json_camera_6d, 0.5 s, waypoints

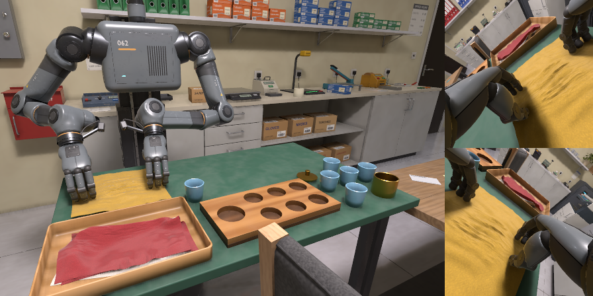R -378 121 738, 5 94 34, 47 28 -84, 38, tips 17 20 123, 26 73 124, 6 74 124, -15 73 121. L -217 98 807, -4 95 30, -36 -30 88, 41, tips 17 -18 123, 26 -76 125, 6 -76 124, -15 -77 121. Base. Camera 381, 1 -94 -34
{"right": {"position": [-0.378, 0.121, 0.738], "rotation": [0.883, -0.203, 0.423, 0.466, 0.281, -0.839], "gripper": 0.038, "thumb": [0.017, 0.020, 0.123], "index": [0.026, 0.073, 0.124], "middle": [0.006, 0.074, 0.124], "ring": [-0.015, 0.073, 0.121]}, "left": {"position": [-0.217, 0.098, 0.807], "rotation": [-0.931, 0.072, -0.357, -0.362, -0.297, 0.884], "gripper": 0.041, "thumb": [0.017, -0.018, 0.123], "index": [0.026, -0.076, 0.125], "middle": [0.006, -0.076, 0.124], "ring": [-0.015, -0.077, 0.121]}, "base": [0.000, 0.000, 0.000]}

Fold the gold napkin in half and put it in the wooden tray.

{"right": {"position": [-0.377, 0.125, 0.732], "rotation": [0.883, -0.203, 0.423, 0.466, 0.279, -0.839], "gripper": 0.043, "thumb": [0.017, 0.016, 0.123], "index": [0.026, 0.076, 0.124], "middle": [0.006, 0.076, 0.125], "ring": [-0.015, 0.076, 0.121]}, "left": {"position": [-0.214, 0.102, 0.802], "rotation": [-0.932, 0.072, -0.357, -0.361, -0.294, 0.885], "gripper": 0.039, "thumb": [0.017, -0.021, 0.123], "index": [0.026, -0.075, 0.125], "middle": [0.006, -0.077, 0.125], "ring": [-0.016, -0.077, 0.121]}, "base": [0.000, 0.000, 0.000]}
